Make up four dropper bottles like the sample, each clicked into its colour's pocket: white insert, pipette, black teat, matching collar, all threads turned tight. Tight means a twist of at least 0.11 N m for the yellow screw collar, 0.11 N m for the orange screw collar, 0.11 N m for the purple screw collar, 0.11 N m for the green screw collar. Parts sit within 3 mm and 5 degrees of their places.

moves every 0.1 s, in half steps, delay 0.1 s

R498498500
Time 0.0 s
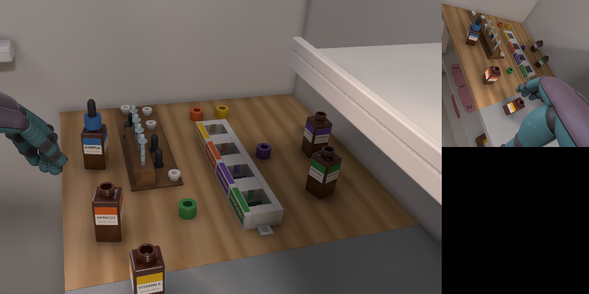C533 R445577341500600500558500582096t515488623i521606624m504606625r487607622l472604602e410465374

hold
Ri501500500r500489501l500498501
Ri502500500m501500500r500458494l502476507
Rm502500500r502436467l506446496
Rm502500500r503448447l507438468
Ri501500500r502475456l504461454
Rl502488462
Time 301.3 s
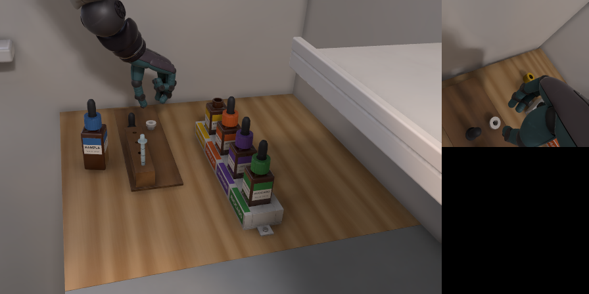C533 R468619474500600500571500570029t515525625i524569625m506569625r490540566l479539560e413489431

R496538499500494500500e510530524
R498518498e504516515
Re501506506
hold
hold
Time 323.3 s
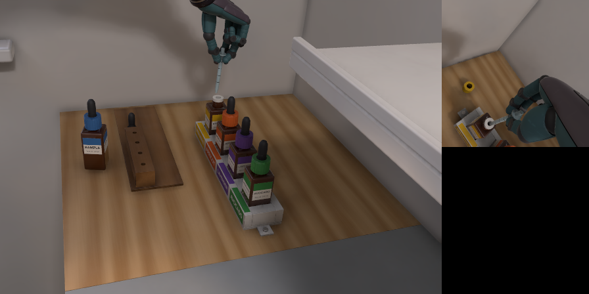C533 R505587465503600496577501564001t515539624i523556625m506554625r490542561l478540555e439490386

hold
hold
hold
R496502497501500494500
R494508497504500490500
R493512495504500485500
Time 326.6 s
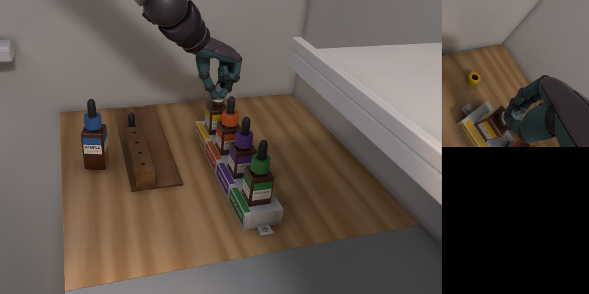C533 R504607465512599498577492564001t516539624i523556625m506553625r490542561l478540555e428491417

hold
R498498498t500501500m500499500
Rt500499500i500501500m500501500
R498496498t500497500i500504500m500504500
R498486498t500495500i500506500m500506500
R496470499t500489500i500511500m500513500r500500502l500500502
R488438500i500508500r500498503l500499503
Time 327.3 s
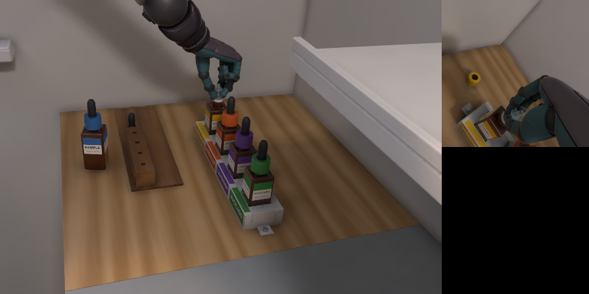C533 R504606465512599498577492564007t516536624i524559625m506556625r490542561l478540555e429491416

R473412502502502502500t499495500i500503500m500506500r500498503
R438414508501504504500r500499503l501499502
R399442514501506508500i500499500
R371486522501508508500l501500501
R360520524502510511500r500500501l500500501e400462581
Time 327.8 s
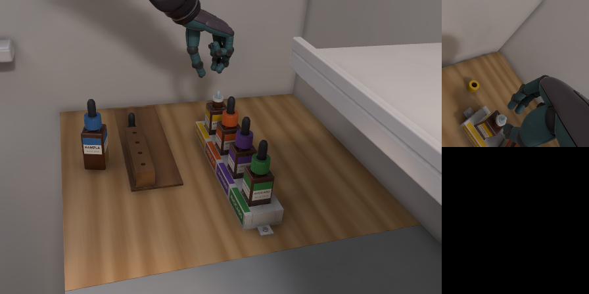C533 R497593466510600499578493562023t515528624i524566625m506566625r490540565l479539559e428483400

R361540520502512511500e417476576
R364550517502512511500e452490547
R374566514503510509500
R386584514503510509500
R411602512
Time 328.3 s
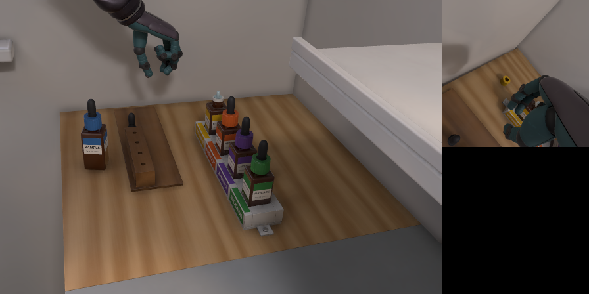C533 R469600471503600499582498557022t515528624i524566625m506566625r490540566l479539560e414478412

R438608510501506504500
R463596506
R481572503502502502500
R492542501
hold
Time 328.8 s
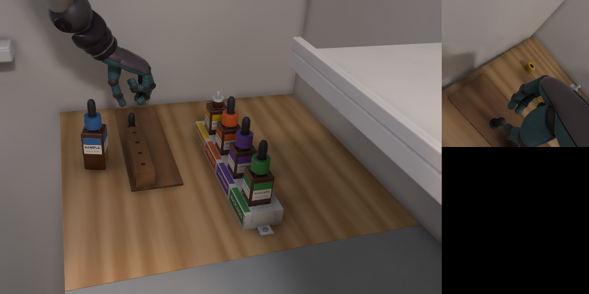C533 R457620474500600500585500553022t515528624i524566625m506566625r490540566l479539560e426489417

hold
hold
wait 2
R500504498
R500512498
R500524498
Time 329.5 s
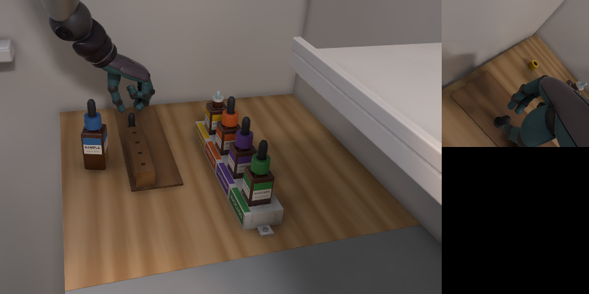C533 R457622474500600500585500553022t515528624i524566625m506566625r490540566l479539560e429491418

R500534498t500505500i500496500m500496500
R500534498
R500528498i500496500e515524510
Rt500504500i500496500m500496500
Rt500504500i500496500m500496500
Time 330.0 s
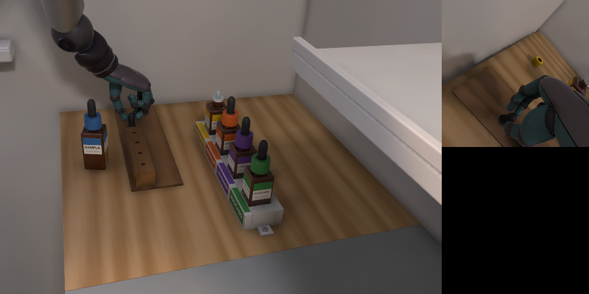C533 R457628474500600500585500553014t515533624i524562625m506562625r490540566l479539560e433496419

Rt500504500i500496500
Rt500499500i500495500m500501500
Rt500502499i500499500m500499500
Rt501507498i499498499m500497499r500501498l500500498
Rt501507498i499500499m500498499r500500497
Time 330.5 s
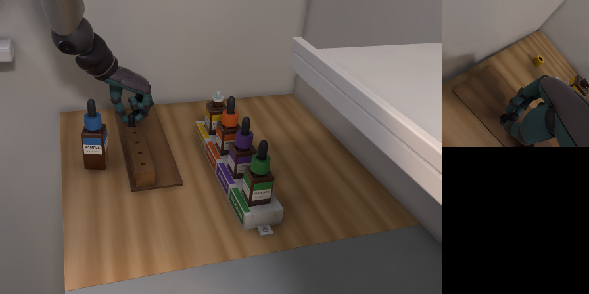C533 R457629474500600500585500553010t515534625i524557626m506560625r490540566l479539560e433497419

Ri500499499l501500497
Rt500504499i500498499r500500497
Rl501501498
hold
hold
